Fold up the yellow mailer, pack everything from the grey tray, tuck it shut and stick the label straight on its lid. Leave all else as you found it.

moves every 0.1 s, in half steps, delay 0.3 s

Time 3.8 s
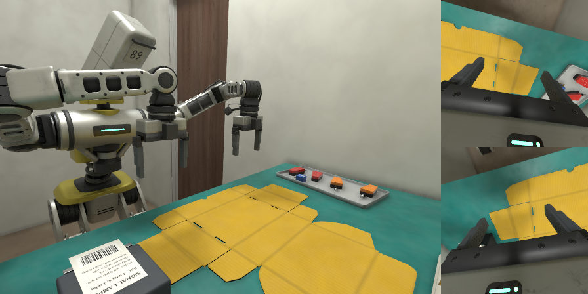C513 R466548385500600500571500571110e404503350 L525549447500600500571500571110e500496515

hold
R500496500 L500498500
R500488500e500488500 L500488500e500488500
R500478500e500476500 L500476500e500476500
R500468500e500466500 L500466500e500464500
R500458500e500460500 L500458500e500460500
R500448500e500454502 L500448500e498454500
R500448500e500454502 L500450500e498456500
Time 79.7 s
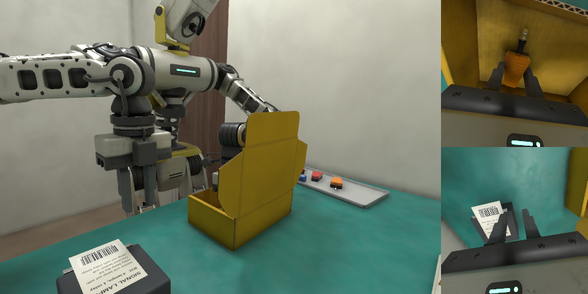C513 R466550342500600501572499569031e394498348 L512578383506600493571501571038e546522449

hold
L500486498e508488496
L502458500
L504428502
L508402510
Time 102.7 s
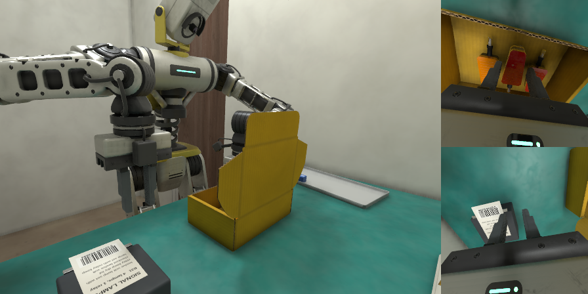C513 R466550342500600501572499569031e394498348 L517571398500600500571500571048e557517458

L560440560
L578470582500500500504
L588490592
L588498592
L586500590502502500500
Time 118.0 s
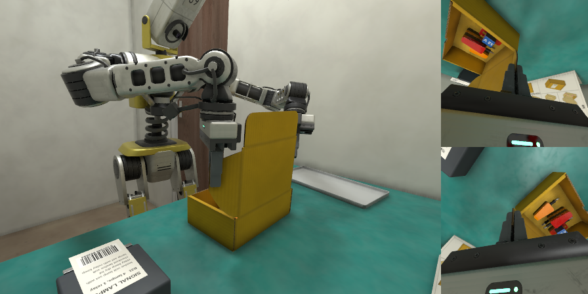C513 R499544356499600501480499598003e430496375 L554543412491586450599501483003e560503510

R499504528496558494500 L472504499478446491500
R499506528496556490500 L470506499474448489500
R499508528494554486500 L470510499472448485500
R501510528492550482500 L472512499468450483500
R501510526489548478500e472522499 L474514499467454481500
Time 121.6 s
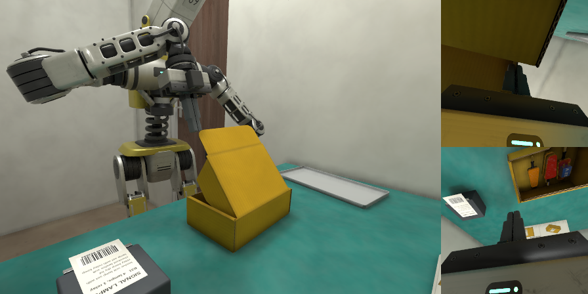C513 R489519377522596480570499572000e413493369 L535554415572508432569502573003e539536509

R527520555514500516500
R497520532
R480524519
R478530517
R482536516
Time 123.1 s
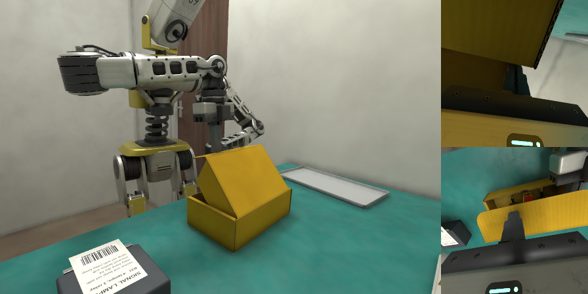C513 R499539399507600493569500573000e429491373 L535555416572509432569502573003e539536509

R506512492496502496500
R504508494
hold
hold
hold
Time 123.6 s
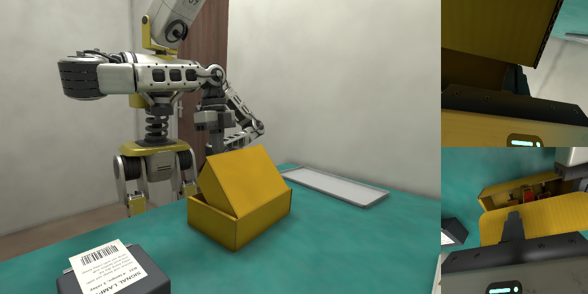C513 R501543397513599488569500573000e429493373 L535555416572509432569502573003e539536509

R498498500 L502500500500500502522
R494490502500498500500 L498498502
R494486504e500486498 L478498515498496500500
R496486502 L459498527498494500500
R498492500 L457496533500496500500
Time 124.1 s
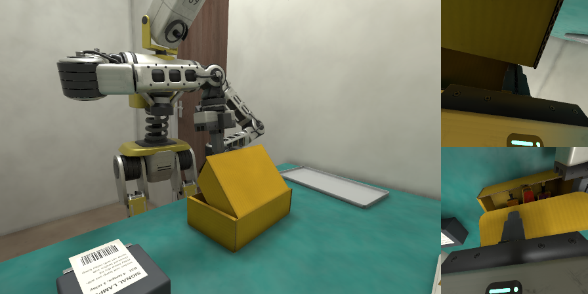C513 R501543397513598488569500573000e429493373 L535555416572509432568502573012e539536509

L471496537
R500500498 L503498544
L535500549e529470547
L561502546e539456551
L573502534504500504500e541448549
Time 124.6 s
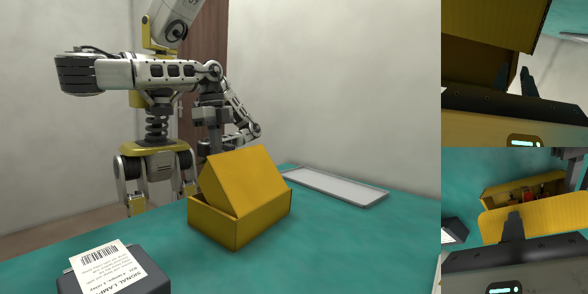C513 R500540398513598488568500573000e428491373 L527554423574509434566502575025e535539511

L564486510519500522500
L546470487535500539491e532458513
L529464477543500545500e524472495
L523464479543502545500
L524464481541502545500
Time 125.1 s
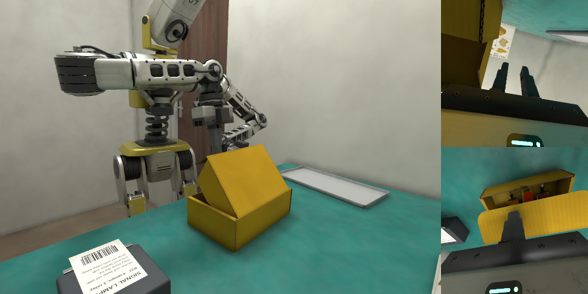C513 R500540398513598488568500573000e428491373 L542553432574517435566502575025e545528523

L520466481539502545500
L517466480541500547500
L513462474545500549500
L503460466547502553484e517460398
L481468458547504555500e511446388
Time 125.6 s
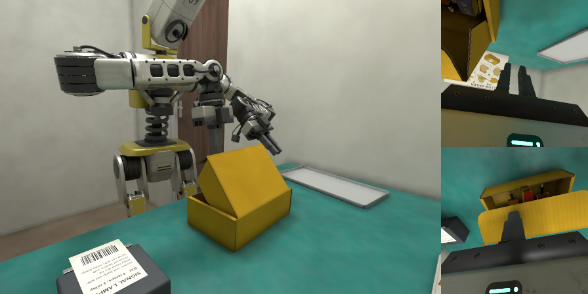C513 R500540398513598488568500573000e428491373 L549543427555567450567500575016e553519516

L461480455547502553500e503436388
L447494453541502545500e493442400
L443504454529500533500e486452416
L443512452514500518500e482464434
L451512455e485472452
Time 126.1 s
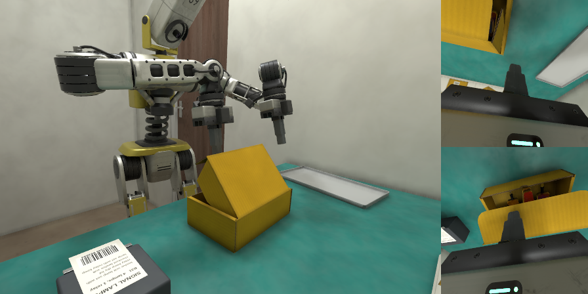C513 R500540398513598488568500573000e428491373 L547534417515598486568500573000e556506490

L471508473500500500500e491484474
hold
hold
hold
hold
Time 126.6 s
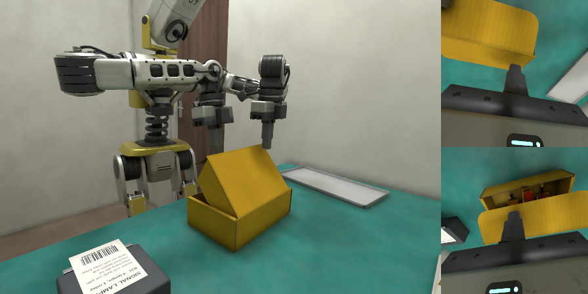C513 R500540398513598488568499573000e428491373 L534536406500600501568500573000e552497474

R498508502 L492514506
R496518504 L486528512
R494532506 L486536514
R494544506 L490534510
R494550504 L492532506
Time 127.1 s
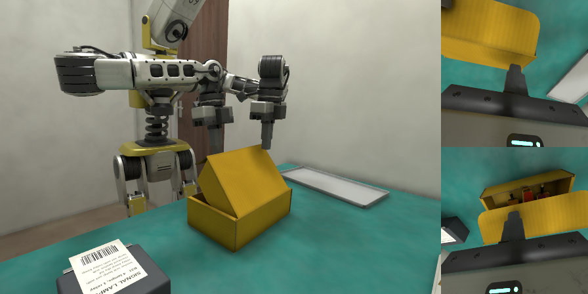C513 R499540398513598488568500573000e428491373 L533537407500600500568500573000e552498474

R498550502 L496532504
R502542500 L498528502
R504534498 L500526502
R504526496 L500522500
R504522496 L500520502
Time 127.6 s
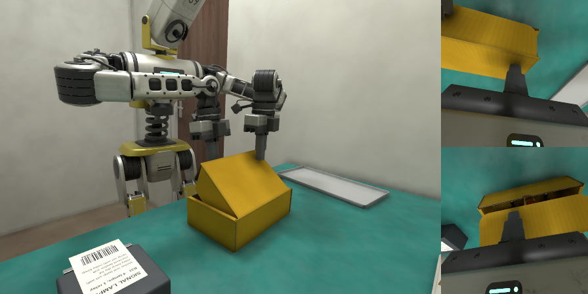C513 R498551400513598488568500573000e427497373 L530545409500600500568500573000e552502477

R504520498 L496518504
R502518500 L496520504
R500518500 L494520506
R496516504 L494522506
R482506516 L494526506
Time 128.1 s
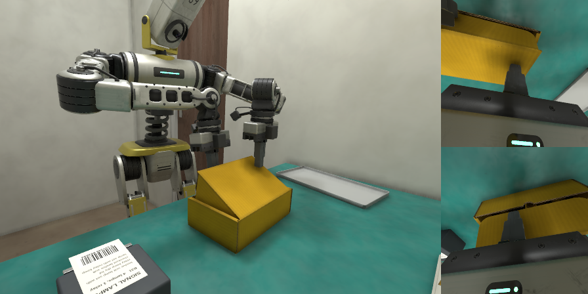C513 R498558400513599489568500573000e426501374 L530550410500600500568500573000e552505478

R469494529e488494494 L494528506
R475492523 L496530504
L496532504
L498534504
L498530502
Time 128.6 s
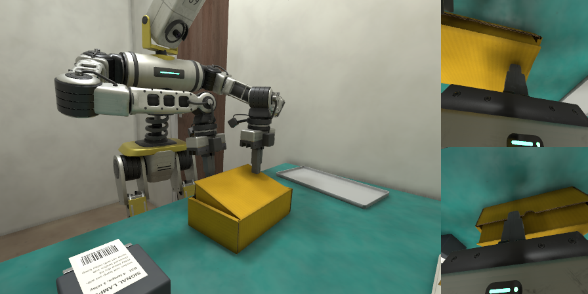C513 R494560403513598488568500573000e425502374 L528556411500600500568500573000e551508479

L500528500
L500526500
L502518500
hold
hold
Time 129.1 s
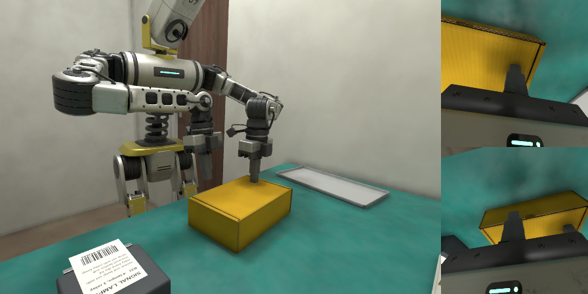C513 R493559404513598488568500573000e424501374 L528564412500600500568500573000e550511480

hold
hold
hold
R504500500
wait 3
R502474498 L500478500
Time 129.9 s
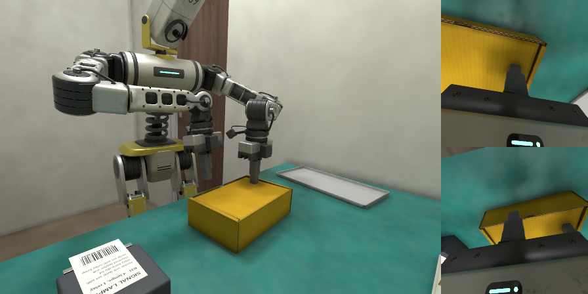C513 R493559405513598488568500573000e424501374 L528564412500600499568500573000e550511480

R496452490496498502500 L506444496502500502517e510472492
R467464455480480503500 L531428473e509458480
R438490418462460501500 L557438454500498500532
R425504398452452501500 L568446442500496500500
R427508396450452499530e401472481 L567452444
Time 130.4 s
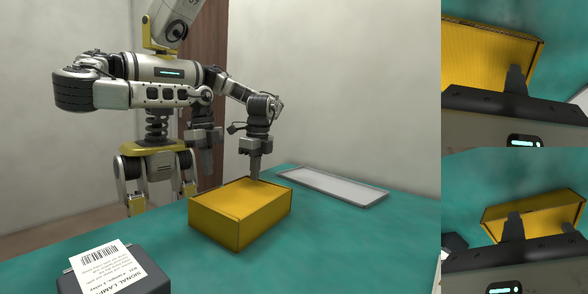C513 R493554404513598487568501574000e425499373 L528559411500600500568500573004e551509480

R431510400448454495500e392478489 L541470467
R433514402448454493500e382488499 L514488490
R437518406448456495500e384496509
R441520406446456497500e386500519
R444522407446456499500e397500527
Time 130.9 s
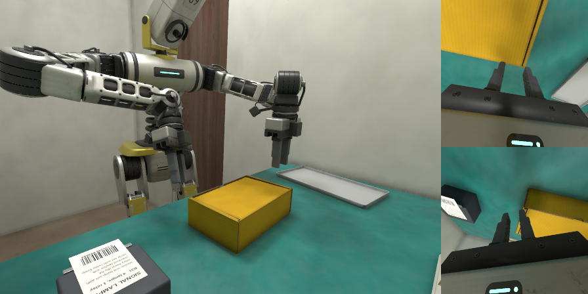C513 R475554379525586455534535587030e401492368 L543546399499600500567500574036e550499471

R444522409444458503500 L500502500
R446518413444460507500
R446518417442460510500
R446516421442462512500
R446514433446466511500
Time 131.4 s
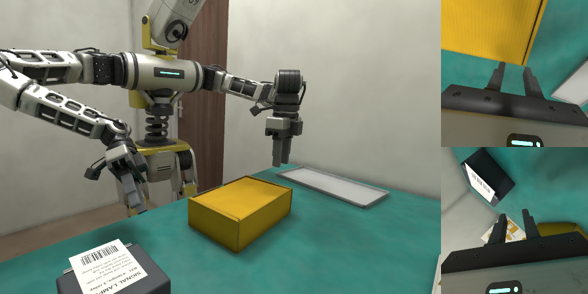C513 R459560354549557434502575567030e372491373 L543545399500600500567500574036e550499471

R467508459464480507500
R490502486486492502500
hold
R502498500
R504500496
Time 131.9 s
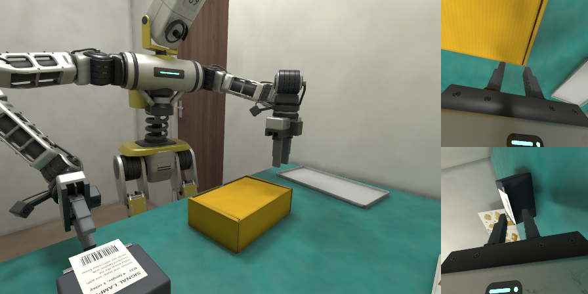C513 R445564336565532431478595523030e361493379 L543545399500600500567500574036e550499471

R522500483
R539500471
R537500469
R523498477
R510498488
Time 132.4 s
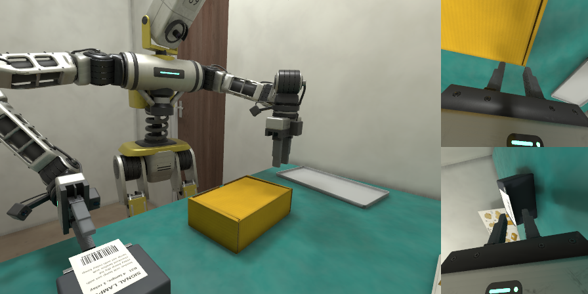C513 R447564335566531432478595522030e362494379 L543545399500600500567500574036e550499471

L500500500
R502500500
R500500500500500500470
R500500500
hold
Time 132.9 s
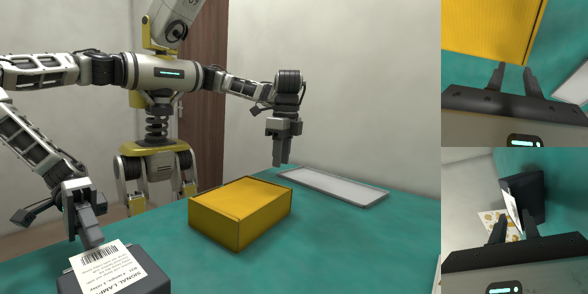C513 R453563330566531432478595522030e367495376 L543545399500600500567500574036e550499471

hold
R498504502
R492496508
R484482516
R477456525
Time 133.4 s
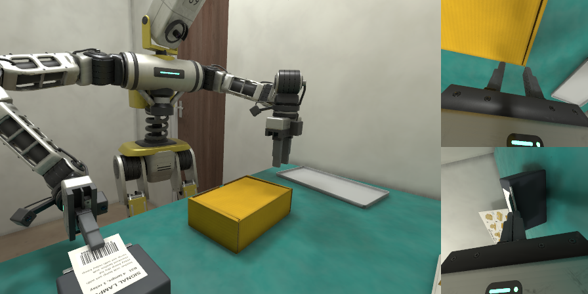C513 R453563329566530431479595522000e367495376 L543545399500600500567500574036e550499471

R473436527
R475424525
R481424521
R490452512
R498484504
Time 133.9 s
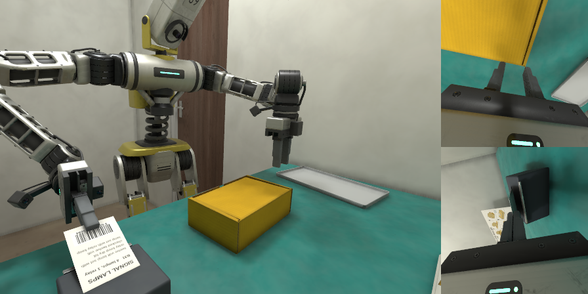C513 R449554334566531431478595522000e358490380 L543545399500600500567500574036e550499471

R500498498
hold
R506500504
R537500533498496506500
R572500564498492510500
